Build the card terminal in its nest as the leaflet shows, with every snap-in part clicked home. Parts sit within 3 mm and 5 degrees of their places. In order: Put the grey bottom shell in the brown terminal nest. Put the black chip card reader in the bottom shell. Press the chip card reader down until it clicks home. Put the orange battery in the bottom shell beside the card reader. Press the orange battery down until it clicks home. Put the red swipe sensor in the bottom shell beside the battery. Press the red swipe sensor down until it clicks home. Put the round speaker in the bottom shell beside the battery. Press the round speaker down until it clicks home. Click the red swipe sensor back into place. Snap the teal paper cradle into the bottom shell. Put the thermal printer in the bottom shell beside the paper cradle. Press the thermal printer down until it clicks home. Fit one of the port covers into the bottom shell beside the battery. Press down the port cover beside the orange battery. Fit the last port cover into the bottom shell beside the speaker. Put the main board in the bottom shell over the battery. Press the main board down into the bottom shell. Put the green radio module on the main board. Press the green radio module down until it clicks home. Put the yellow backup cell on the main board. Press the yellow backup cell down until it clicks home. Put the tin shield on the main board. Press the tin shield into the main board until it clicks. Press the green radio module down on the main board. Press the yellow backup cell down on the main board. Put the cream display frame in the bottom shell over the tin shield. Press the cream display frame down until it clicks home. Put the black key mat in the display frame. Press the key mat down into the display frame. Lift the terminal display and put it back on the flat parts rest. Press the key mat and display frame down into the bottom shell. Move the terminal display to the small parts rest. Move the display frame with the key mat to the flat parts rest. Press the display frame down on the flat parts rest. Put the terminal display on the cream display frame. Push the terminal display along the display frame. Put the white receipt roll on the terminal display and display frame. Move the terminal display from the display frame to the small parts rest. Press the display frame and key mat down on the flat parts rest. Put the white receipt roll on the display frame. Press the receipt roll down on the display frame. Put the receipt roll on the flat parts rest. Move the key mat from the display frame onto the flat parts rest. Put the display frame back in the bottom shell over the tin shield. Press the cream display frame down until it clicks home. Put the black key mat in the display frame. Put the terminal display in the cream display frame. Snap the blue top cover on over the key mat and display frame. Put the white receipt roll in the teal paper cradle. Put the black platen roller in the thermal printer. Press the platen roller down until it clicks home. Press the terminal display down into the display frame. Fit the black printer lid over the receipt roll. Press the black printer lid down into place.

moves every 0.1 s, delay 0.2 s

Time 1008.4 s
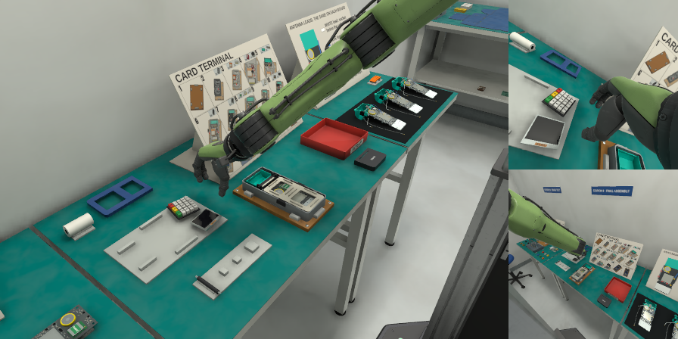C535 R473640435490599506431489571057t514511624i524583626m506583625r490540566e554558443

R476497486496504496500
R484497485496503496500
R490497486497502497500
R495498491498501498500
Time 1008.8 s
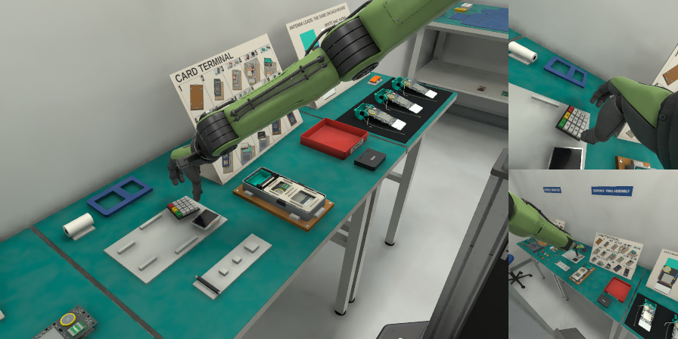C535 R460640430495600503436495577061t514509624i524585625m506585625r490540566e543556425

hold
hold
hold
R500502500
